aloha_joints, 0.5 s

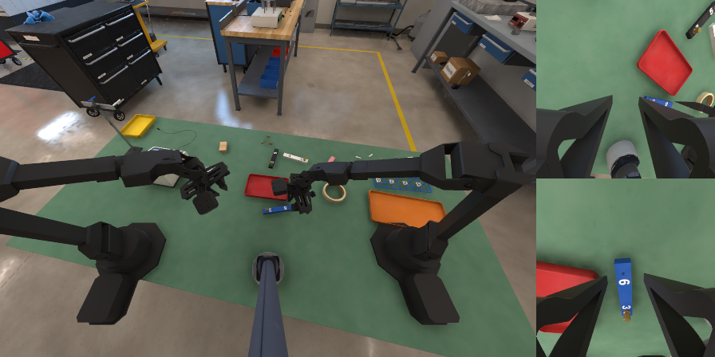R joints 62 13 112 15 42 -47, 222 -85 887, -5 28 -96, -99 -15 1, 41. L joints 64 -12 121 0 51 -92, 216 155 996, 15 -31 -94, 39 -85 35, 30. Head 0 55. Camera -88 0 1508, 57 0 -82, 0 -100 0
[1.109, -0.205, 2.106, 0.002, 0.886, -1.604, 0.45, 1.086, 0.229, 1.962, 0.264, 0.740, -0.813, 0.62, 0.000, 0.960]

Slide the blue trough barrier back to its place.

[1.109, -0.206, 2.107, 0.002, 0.886, -1.604, 0.45, 1.093, 0.239, 1.945, 0.224, 0.750, -0.786, 0.60, -0.001, 0.960]
